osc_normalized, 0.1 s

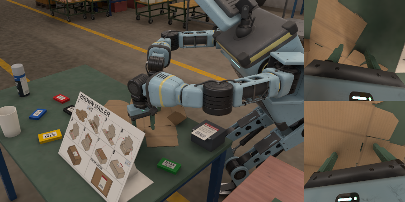R 543 -55 15, 9 3 -100, 35 -94 0, 110. L 612 183 35, -7 -1 -100, 97 24 -7, 65. Base. Camera 712 1143 727, -12 -86 -50, -99 14 0

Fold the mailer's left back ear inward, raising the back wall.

[0.000, 0.000, 0.000, 0.000, 0.000, 0.000, -1.00, 0.002, 0.041, -0.067, 0.000, 0.000, 0.000, -0.18, 0.000, 0.000, 0.000]
